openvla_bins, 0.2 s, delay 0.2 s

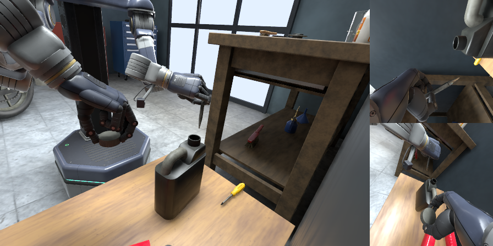R -159 27 385, -8 90 43, 91 -11 39, 36, tips 16 21 124, 23 73 125, 7 72 125, -10 43 56, -22 42 51. L 66 -64 604, 64 39 66, -69 -8 72, 1, tips 17 -34 106, 19 -55 109, 7 -46 63, -10 -42 56, -22 -42 51. Camera 453, 8 -90 -43

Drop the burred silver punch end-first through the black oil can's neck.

128 128 128 128 128 128 56 128 128 128 128 128 128 128 128 128 128 128 128 128 128 128 124 127 95 157 163 119 0 128 128 128 128 128 128 128 128 128 128 128 128 128 128 128
